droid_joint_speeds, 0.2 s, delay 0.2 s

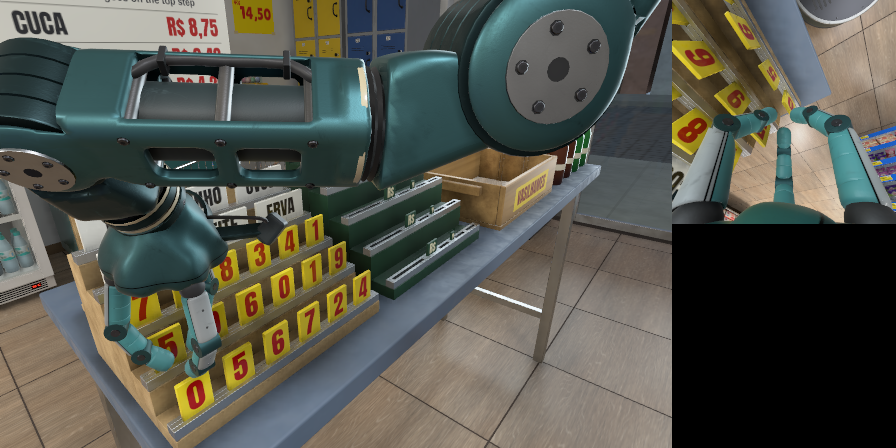R joints -45 22 72 -42 -103 -76, 425 236 101, 7 -1 -100, -44 90 -4, 20, tips 0 -18 153, 15 9 153, -16 9 152. Torso joints 835. Camera 113 376 354, 60 -71 -38, -77 -63 -3

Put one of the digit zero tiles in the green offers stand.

[0.00, 0.00, -0.01, 0.00, 0.00, 0.00, 0.87, 0.000, 0.000, 0.000, 0.000, 0.000, 0.000, 0.000, 0.000, 0.000, 0.000]
